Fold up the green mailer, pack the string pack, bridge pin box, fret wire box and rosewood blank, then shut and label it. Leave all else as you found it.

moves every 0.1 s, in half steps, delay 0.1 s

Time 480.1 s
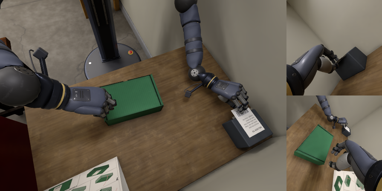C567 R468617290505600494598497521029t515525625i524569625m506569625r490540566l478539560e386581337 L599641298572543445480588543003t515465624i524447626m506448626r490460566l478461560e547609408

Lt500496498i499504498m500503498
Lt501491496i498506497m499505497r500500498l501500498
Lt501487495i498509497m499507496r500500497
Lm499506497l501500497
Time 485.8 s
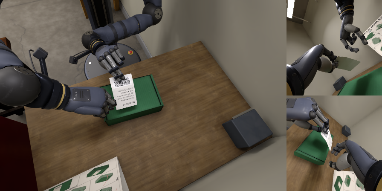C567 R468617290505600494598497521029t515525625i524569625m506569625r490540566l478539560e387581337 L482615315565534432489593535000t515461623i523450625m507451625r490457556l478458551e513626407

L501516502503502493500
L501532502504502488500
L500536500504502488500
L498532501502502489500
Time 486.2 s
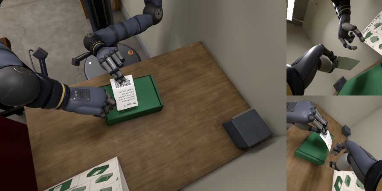C567 R468617290505600494598497521029t515525625i524569625m506569625r490540566l478539560e387581337 L483618315566532432493593537000t515461623i523450625m507451625r490457556l478458551e514626408

L498526501503500493500
L498522501
L498518501
L499516503
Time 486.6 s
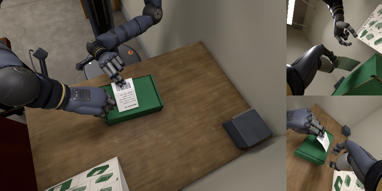C567 R468617290505600494598497521029t515525625i524569625m506569625r490540566l478539560e387581337 L482624315567530432498592539000t515461623i523450625m507451625r490457556l478458551e513627409

R506502501 L499514503
R512506506 L499516506
R522514511 L497516509
R532520514500502500500 L496516512
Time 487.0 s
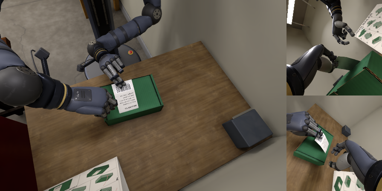C567 R469618290505600494598497521029t515525625i524569625m506569625r490540566l478539560e387582337 L482627316567530432498592539000t515461623i523450625m507451625r490457556l478458551e512628410

R537522515 L498514511
R540524516 L498514508
R537526515 L498514508
R535528515 L497514507
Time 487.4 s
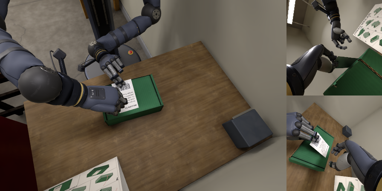C567 R477622293505600494598497520029t515525625i524569625m506569625r490540566l478539560e392584338 L482631318567530432498592539000t515461623i523450625m507451625r490457556l478458551e512629411

R532528512 L499512506
R532530512e521506502 L498510504t500490497i499504499m498508496
R532532512 L499510503
R531530510 L499506503
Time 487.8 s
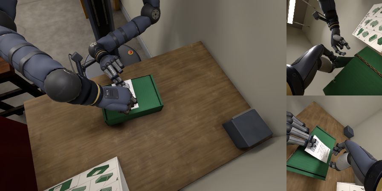C567 R484629296505600494598497520029t515525625i524569625m506569625r490540566l478539560e397586338 L481633319567530432498592539000t515461623i523449625m507451624r490457556l478458551e511630412

R519520506
hold
L500500500
hold
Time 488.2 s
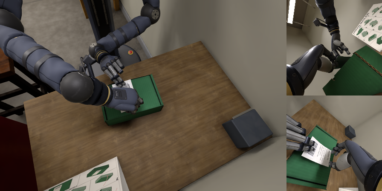C567 R489633297505600494598497521029t515525625i524569625m506569625r490540566l478539560e400588339 L481634320567530432498592539000t515462624i523449626m507452625r490457556l478458551e511630413

hold
R500504500 L500500500500504500500
R500508500 L501500502500506500500i499505497m499506496
R500510500 L501500502500506500500
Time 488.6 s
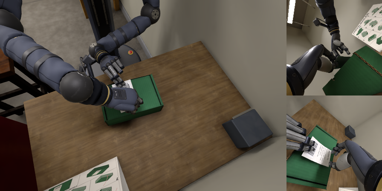C567 R489633297505600494598497520029t515525625i524569625m506569625r490540566l478539560e400588339 L481634320566530431499592539000t515462624i523449626m507452625r490457556l478458551e512630413

R499508498 L500500500500506500500
R499508498 L500500500499506498500
R500508500 L501500502499506498500
R500506500 L500500500500504500500
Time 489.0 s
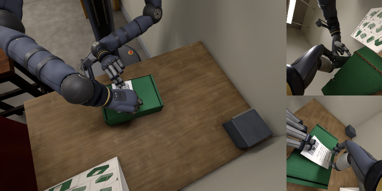C567 R488635297505600494598496520029t515525625i524569625m506569625r490540566l478539560e400589339 L481634320563529428501592539000t515461624i524449625m507451624r490457556l478458551e514630414

L500500500
hold
hold
hold
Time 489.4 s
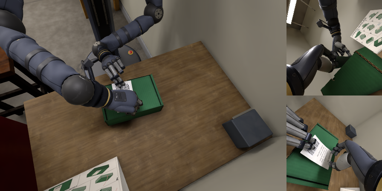C567 R488636297505600494598496520029t515525625i524569625m506569625r490540566l478539560e401589340 L481634320562529427502592538000t515461624i524449625m507451624r490457556l478458551e515630414

R500504500
R498508501
R498512501
R497512499
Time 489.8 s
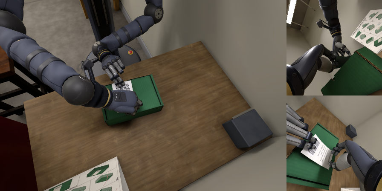C567 R488637297505600494598497520029t515525625i524569625m506569625r490540566l478539560e401590340 L481635320562529427502592539000t515461624i524449625m507451624r490457556l478458551e515630414

R497512499
R497510499
hold
Rt500499500 Lt499490496i499504499
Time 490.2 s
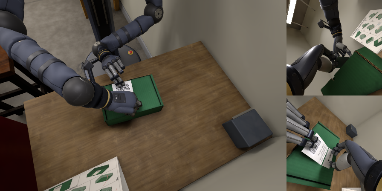C567 R488639297505600494598496520028t515526625i524569625m506569625r490540566l478539560e401591340 L481635320562529427502592539000t515461624i523449625m507451625r490457556l478458551e515630414

hold
hold
R500510500
R500512500t500498500
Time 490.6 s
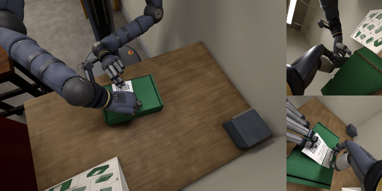C567 R488639297505600494598497520028t515526624i524569625m506569625r490540566l478539560e401591340 L481635320562529427502592538000t515462623i523450625m507451625r490457556l478458551e515630414

R498514501
hold
R497516499
hold
R500516500t500498501
R500518500t500497501
hold
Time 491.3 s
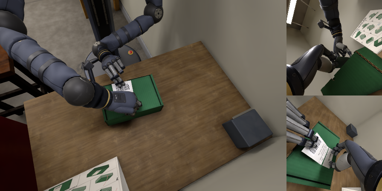C567 R488639297505600494598497520029t515525624i524569625m506569625r490540566l478539560e401591340 L481635320562529427502592538000t515462623i523450625m507451625r490457556l478458551e515630414

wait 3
Rt500497501 Lt499494498i500502499m499504498
Lt500499500i500501500m500501500
Rt500497502 Lt500502500i500498500m500498500
Lt500503500i500497500m500497500
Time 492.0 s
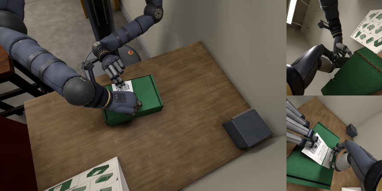C567 R488639297504600493598497520029t515525624i524569625m506569625r490540566l478539560e401591340 L481634320562529427502592538000t515462624i524449625m507451625r490457556l478458551e515630414

Lt500504500i500495500m500496500
Lt499508500i500489500m500488500r500501502l500501501
Lt499519500i500485500m500482500r500500504l501502505
Rt501497500 L501500497t498523499i500483500m500480500r500501503l500501504
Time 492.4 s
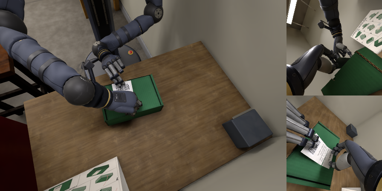C567 R488639297504600493598497520029t515525625i524569625m506569625r490540566l478539560e401591340 L481634320562529427502592538007t516467624i524444625m507446625r490457556l478458551e515630414

Lt498521499i500487501r500502506l501502504
Lt497517498i500493500r500502505l500501504
Lt497515499i500497500r500500504l501501504
Lt497515499r500500502l500500503
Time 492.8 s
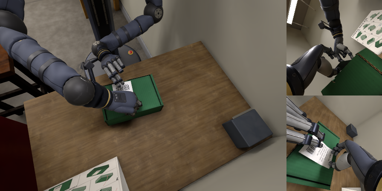C567 R488639297504600493598497520029t515525624i524569625m506569625r490540566l478539560e401591340 L481633320562529427501593538040t516482623i524427626m507426625r490459563l478461556e515630413

Lr500500502
hold
Lt497514500
hold
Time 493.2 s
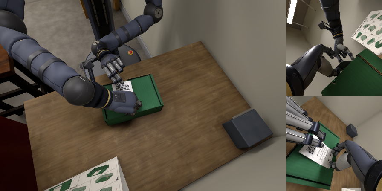C567 R488639297505600493598497520029t515525624i524569625m506569625r490540566l478539560e401591340 L481632320562529427501593538042t515483623i524426625m507426625r490459565l478461559e515630413

Rt500496501 Lt498514500
Lt498515500
hold
Lt498515499
